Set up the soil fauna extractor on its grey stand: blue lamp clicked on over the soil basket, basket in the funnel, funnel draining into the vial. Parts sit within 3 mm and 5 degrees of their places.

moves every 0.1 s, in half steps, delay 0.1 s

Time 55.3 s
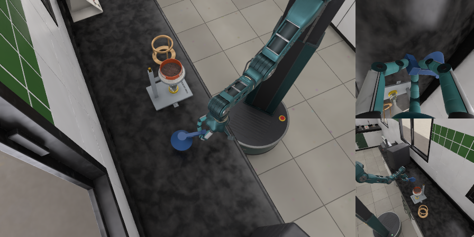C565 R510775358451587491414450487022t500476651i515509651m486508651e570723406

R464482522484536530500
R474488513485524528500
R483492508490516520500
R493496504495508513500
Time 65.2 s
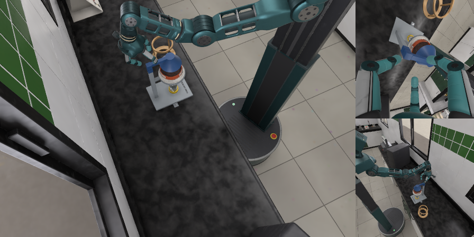C565 R454718419533593515587464535069t500454652i536521652m464521652e509687421

R494432499499500533500t500493500
R494440501499498535500t500499500
R496444501499498535500t500502500
R496454501498500531500
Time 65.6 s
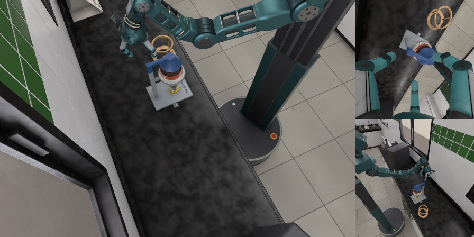C565 R452704419509599514592487536090t500445653i546526652m454526652e510690421

R498466500499500523500
R498482500498500513500
R500494500
hold
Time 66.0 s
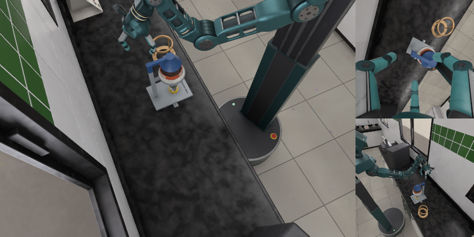C565 R451698419494599513593501536090t500446652i546527652m454526652e511693421

hold
hold
hold
hold
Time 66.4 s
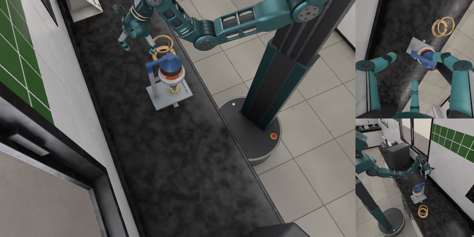C565 R451698419495599513593501536090t500446652i546527652m454526652e511693421

hold
hold
hold
hold
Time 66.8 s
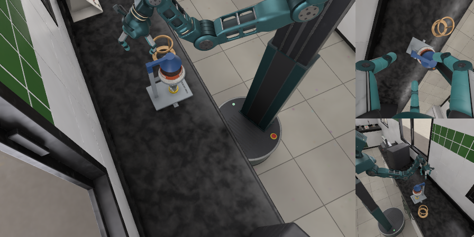C565 R451698419495599513593500536090t500446652i546527652m454526652e511693421

hold
hold
hold
hold
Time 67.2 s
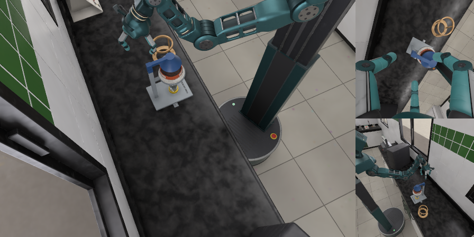C565 R451698419495599513593500536090t500446652i546527652m454526652e511693421

done
